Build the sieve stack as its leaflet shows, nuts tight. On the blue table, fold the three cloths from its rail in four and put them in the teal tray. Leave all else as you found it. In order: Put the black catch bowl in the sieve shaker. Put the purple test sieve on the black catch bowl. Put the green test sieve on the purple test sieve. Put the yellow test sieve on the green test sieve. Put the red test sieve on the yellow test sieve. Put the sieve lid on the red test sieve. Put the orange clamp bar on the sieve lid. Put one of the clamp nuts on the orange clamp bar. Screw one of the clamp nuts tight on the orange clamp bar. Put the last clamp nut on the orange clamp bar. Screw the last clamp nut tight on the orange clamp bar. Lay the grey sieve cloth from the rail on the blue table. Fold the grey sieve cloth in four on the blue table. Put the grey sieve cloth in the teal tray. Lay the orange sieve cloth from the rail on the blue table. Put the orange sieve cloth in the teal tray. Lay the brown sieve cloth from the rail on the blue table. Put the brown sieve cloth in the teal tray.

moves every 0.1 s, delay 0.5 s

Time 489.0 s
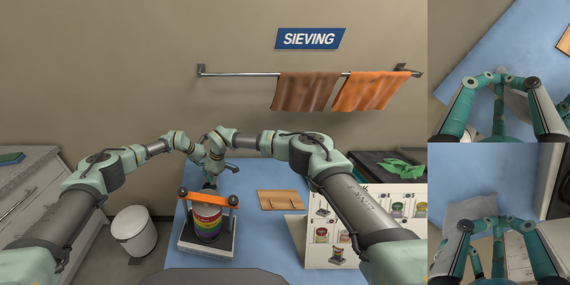C537 R498639366486599504422491438001t500490645i505504643m492503644e560563322 L493639398553578533581463455001t500510644i506501642m491496644e428577318 E500536

R499511498 L498512497
R499510498 L499510498
R500508498 L500507498
R500506498 L500505498
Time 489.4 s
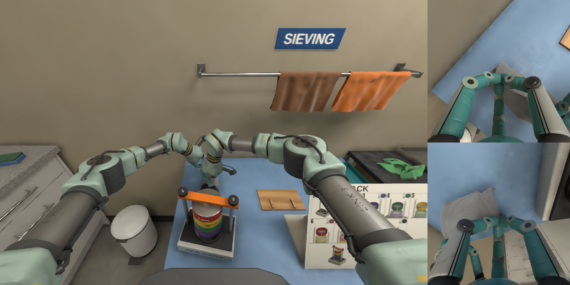C537 R496643367486599504422492438001t500490645i505504643m492503644e557566322 L491642398553578532581463455001t500510644i506501642m491496644e429579318 E500536

hold
L501500497500501501500
R501499499
hold
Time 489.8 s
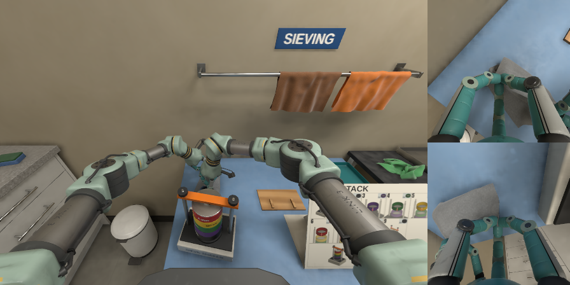C537 R495647367486599504422492438001t500490645i505504643m492503644e556569321 L491647398553579531581462456001t500510644i506501642m491496644e431582317 E500536

L500498498500500500500
hold
hold
R501500498 L501499497
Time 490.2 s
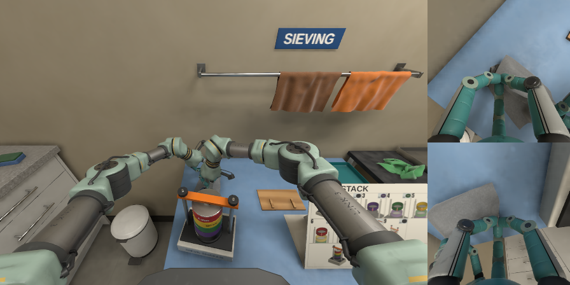C537 R495648367486599504422492438001t500490645i505504643m492503644e556569321 L491648398553579531581463455001t500510644i506501642m491496644e432582317 E500536

R501502498 L501501497
R502504498 L502503497
R503505498 L502504497
R503506498 L502505497
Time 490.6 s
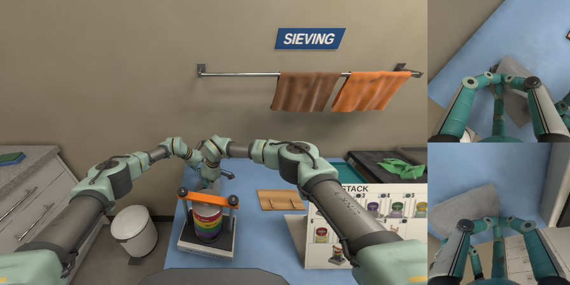C537 R495649367486599504422492438001t500490645i505504643m492503644e556570321 L491648399553579531581463455001t500510644i506501642m491496644e432582317 E500536

R504507498500500499500 L502507497
R503508498 L503508497
R502508498 L503508497
R502508498 L502507497
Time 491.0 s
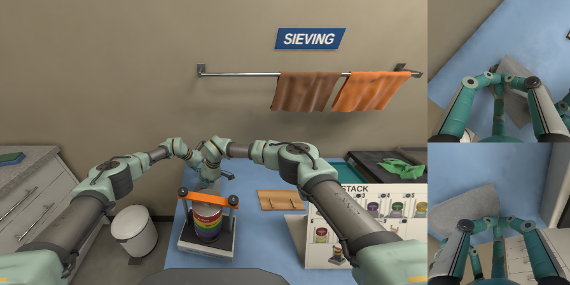C537 R495650367486599504422492438001t500490645i505504643m492503644e556571321 L491650398553579531581463455001t500510644i506501642m491496644e433583317 E500536

R502508498 L502507497
R502507498 L501506497
R502507499 L502506497
R502505499 L501505497
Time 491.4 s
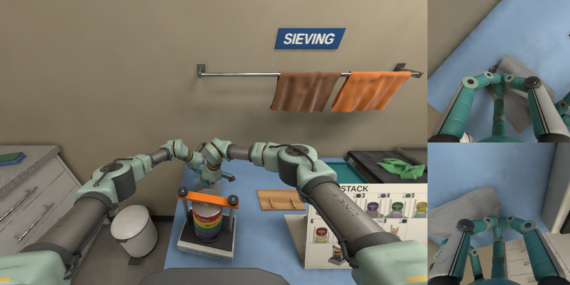C537 R496653366487599504422492438001t500490645i505504643m492503644e556572321 L492653398553579531581463455001t500510644i506501642m491496644e435585317 E500536

R501504499 L501504496
R501503498 L500502496
L500501497
hold
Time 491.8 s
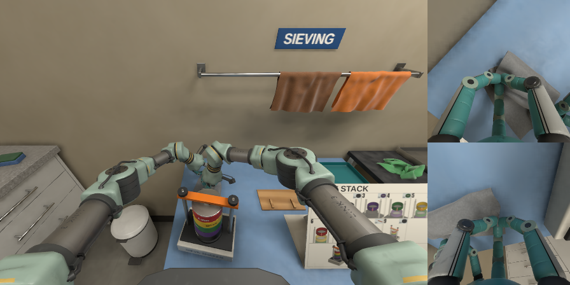C537 R496656366487599504422492438001t500490645i505504643m492503644e555574320 L492656398553579531581462455001t500510644i506501642m491496644e438587317 E500536

hold
hold
L501497496
R500499498
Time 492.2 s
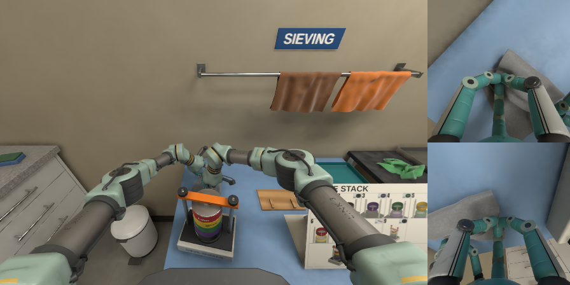C537 R497658366487599504422492438001t500490645i505504643m492503644e555576320 L492658398553579531581462455001t500510644i506501642m491496644e439588316 E500536

hold
hold
Rt500510495i490494494m512495493 Lt500492496i490502495m513507493
R501498499t500503498i497498498m505499497 L500497497t500498499i497498499m506502498
